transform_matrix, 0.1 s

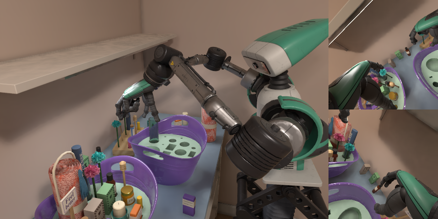R 585 67 289, 13 11 -99, 86 48 17, 54, tips 15 12 124, 24 81 125, 7 81 125, -10 40 66, -21 39 60. L 481 278 378, 0 0 -100, -100 0 0, 96, tips 15 12 123, 24 -105 124, 6 -106 125, -10 -40 66, -22 -39 60. Base. Camera 200 936 684, 27 -89 -37, -96 -28 -2
right matrix: -0.495 0.859 0.132 0.585 0.868 0.483 0.111 0.067 0.031 0.170 -0.985 0.289; gripper: 0.054; thumb: 0.015 0.012 0.124; index: 0.024 0.081 0.125; middle: 0.007 0.081 0.125; ring: -0.010 0.040 0.066; little: -0.021 0.039 0.060
left matrix: 0.001 -1.000 -0.001 0.481 -1.000 -0.001 -0.002 0.278 0.002 0.001 -1.000 0.378; gripper: 0.096; thumb: 0.015 0.012 0.123; index: 0.024 -0.105 0.124; middle: 0.006 -0.106 0.125; ring: -0.010 -0.040 0.066; little: -0.022 -0.039 0.060
base: 0.000 0.000 0.000

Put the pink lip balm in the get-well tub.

right matrix: -0.495 0.859 0.133 0.584 0.868 0.483 0.113 0.065 0.032 0.171 -0.985 0.290; ring: -0.010 0.040 0.065; little: -0.022 0.039 0.060
left matrix: 0.001 -1.000 0.000 0.480 -1.000 -0.001 0.000 0.276 0.000 0.000 -1.000 0.379; index: 0.024 -0.106 0.124; middle: 0.005 -0.106 0.125; ring: -0.010 -0.040 0.067; little: -0.021 -0.039 0.060
base: 0.019 0.035 -0.026
